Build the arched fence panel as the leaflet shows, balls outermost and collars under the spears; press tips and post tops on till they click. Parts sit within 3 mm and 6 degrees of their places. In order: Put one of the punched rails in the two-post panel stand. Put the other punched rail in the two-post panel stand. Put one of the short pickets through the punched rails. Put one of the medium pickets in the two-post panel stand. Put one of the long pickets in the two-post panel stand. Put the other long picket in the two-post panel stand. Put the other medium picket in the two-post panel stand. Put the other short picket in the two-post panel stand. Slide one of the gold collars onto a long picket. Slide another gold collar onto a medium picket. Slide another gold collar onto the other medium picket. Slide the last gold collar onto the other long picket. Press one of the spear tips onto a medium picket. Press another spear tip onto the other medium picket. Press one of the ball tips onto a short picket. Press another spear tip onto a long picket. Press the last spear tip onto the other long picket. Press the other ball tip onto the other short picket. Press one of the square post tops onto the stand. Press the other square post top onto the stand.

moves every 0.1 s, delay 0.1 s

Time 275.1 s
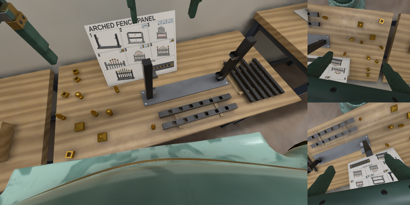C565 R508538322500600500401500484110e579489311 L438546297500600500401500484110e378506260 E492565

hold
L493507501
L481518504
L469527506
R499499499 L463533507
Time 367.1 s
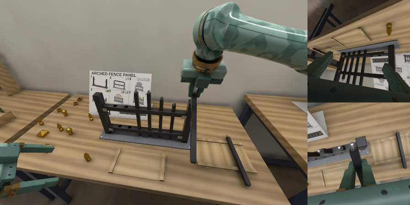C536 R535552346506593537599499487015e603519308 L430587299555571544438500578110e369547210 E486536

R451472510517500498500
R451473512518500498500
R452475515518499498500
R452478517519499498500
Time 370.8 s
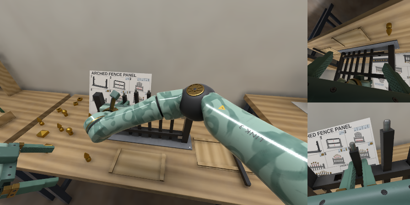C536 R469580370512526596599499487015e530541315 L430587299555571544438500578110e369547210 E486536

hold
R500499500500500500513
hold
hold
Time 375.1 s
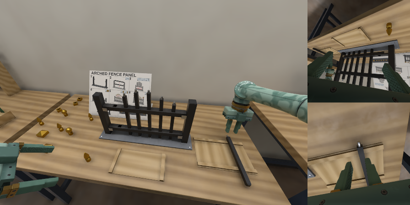C536 R602619360496597476599501487028e613547304 L430586299555571544438500578110e369547209 E486536

hold
hold
hold
hold
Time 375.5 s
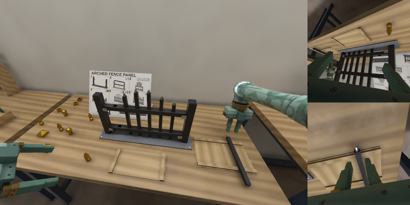C536 R603620362496597474599501487028e611549306 L430586299555571544438500578110e369547210 E486536

hold
hold
R499500500
hold
hold
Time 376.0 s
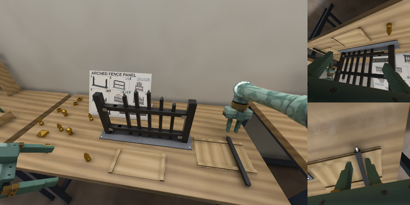C536 R603620362496597475599500487028e611549306 L430586299555571544438500578110e369547210 E486536

hold
R500509497
R500519495
R500523494
R499521494
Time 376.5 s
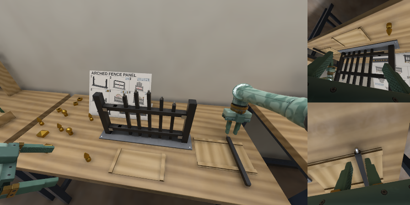C536 R603624361497597474599500487028e611550306 L430586299555571544438500578110e369547210 E486536

R499519494
R500517495
R500510497
R500503499
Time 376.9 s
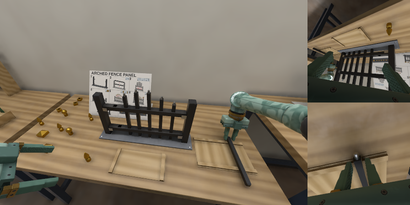C536 R603632359496597474599500487028e610554305 L430586299555571544438500578110e369547210 E486536

hold
hold
hold
R500500500501500500472
hold
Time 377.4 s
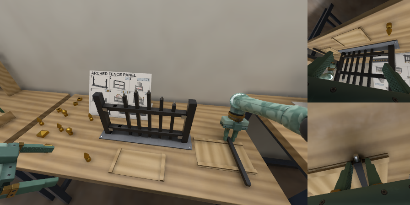C536 R603633359496597475599500487028e610555305 L430586299555571544438500578110e369547210 E486536

R500499499500500500500
hold
R500497499
R500485500
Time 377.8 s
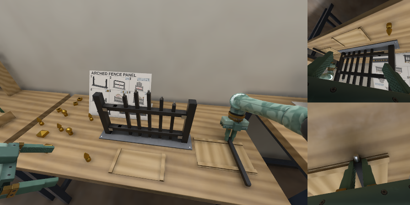C536 R603633359497597475599500488015e611554305 L430586299555571544438500578110e369547210 E486536

R500471500
R500464499
R500465499e506482498
R500478499
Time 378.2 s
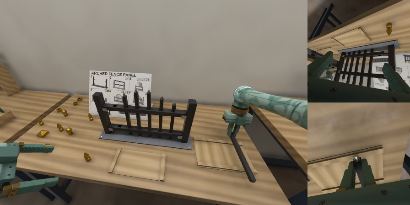C536 R603622359497597476599500488015e614550303 L430586299555571544438500578110e369547210 E486536

R500491499
hold
hold
R488488494502500499500
R476476488506500499500
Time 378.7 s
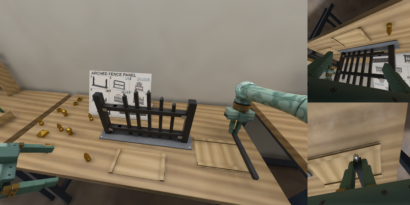C536 R603618359497597475599500487015e615547303 L430587299555571544438500578110e368547210 E486536

R467467484509500499500
R463464482509500499500
R461463482509500499500
R461462482509500499500
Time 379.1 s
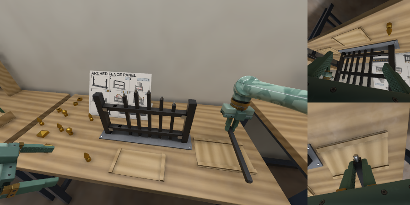C536 R590606353499599488599500487015e623542295 L430587299555571544438500578110e368547210 E486536

R461462482510500499500
R459463483510499499500
R458463484510499499500
R458463486511500499500
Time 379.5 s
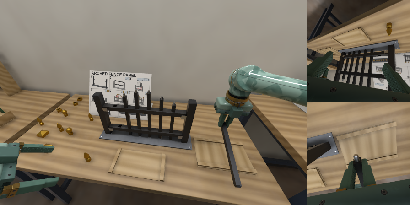C536 R574591345501600504599500488015e625537292 L430587299555571544438500578110e368547210 E486536

R457463486511500499500e486481514
R457464487511500498500e483478517
R456464489512500498500e477474520
R455465490512500498500
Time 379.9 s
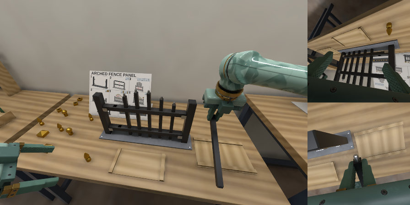C536 R556576339503598521599500487015e620530297 L430587299555571544438500578110e368547210 E486536

R454465492512499499500
R453466495513499499500
R452467498514500498500
R452467501514500498500
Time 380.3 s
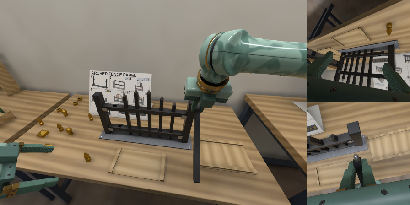C536 R537561336505592539599500487015e606517306 L430586299555571544438500578110e369547210 E486536

R451468504514499498500
R451469508515499498500
R450471512515499498500
R450473515515499498500
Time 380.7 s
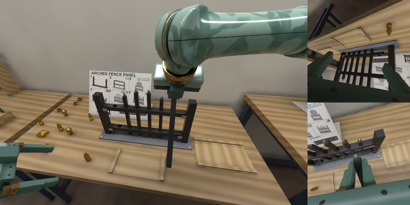C536 R517548338508581558599499487015e584503310 L430586299555571544438500578110e369547210 E486536

R451475519516500498500
R451477522516500499500
R451479525516499498500
R452481527516499498500
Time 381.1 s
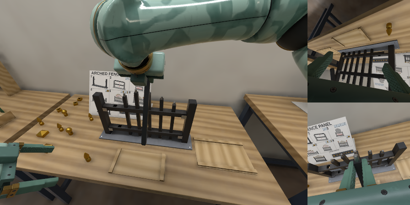C536 R495538345510566575599500487015e562497310 L430586299555571544438500578110e369547210 E486536

R452483529516499498500
R453485531516499498500
R454486532516499498500
R456487532515499498500
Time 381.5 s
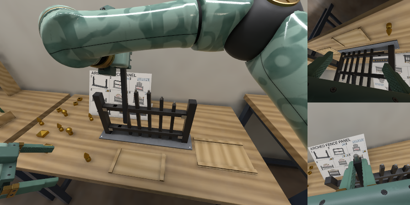C536 R474530357512547588599500487015e540502309 L430586299555571544438500578110e369547210 E486536

R460489530514499498500
R467491526512499498500
R481494515508499498500
R495497506503499499500
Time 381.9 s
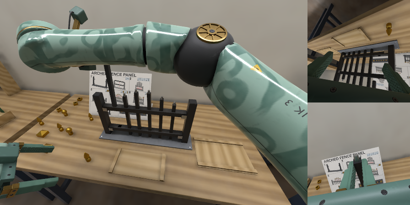C536 R457526369513528595599500487015e521512304 L430586299555571544438500578110e369547210 E486536

R502499502
hold
hold
R502502502
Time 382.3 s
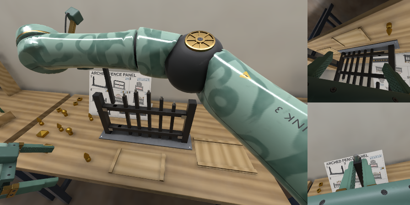C536 R455525370512526596599500488015e519513303 L430586299555571544438500578110e369547209 E486536

R503505503501500500500
R502510503
R501517501
R501525499
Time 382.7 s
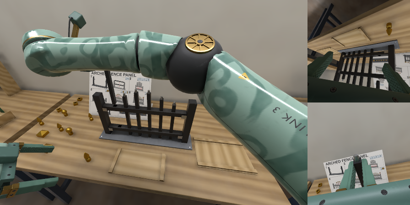C536 R455528372512525596599500488015e520514304 L430586299555571544438500578110e369547209 E486536

R501532499
R501542500
R500549500e497521504
R500552500
